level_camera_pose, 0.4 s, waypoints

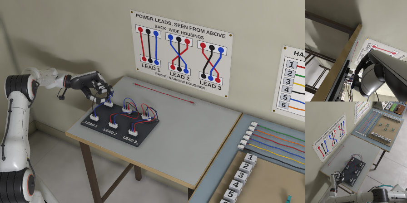R -278 1195 1459, 69 30 -66, 70 -6 71, 0, tips 23 56 155, 26 77 157, 10 64 89, -15 61 79, -31 59 72. Base. Camera 2030, -4 64 77, 100 6 0
R431799615569530434570494571000t500500500i500500500m500500500r500500500l500500500 B500500500

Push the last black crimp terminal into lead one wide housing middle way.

R431801614569530434571495571000t507524486i505478486l501500500
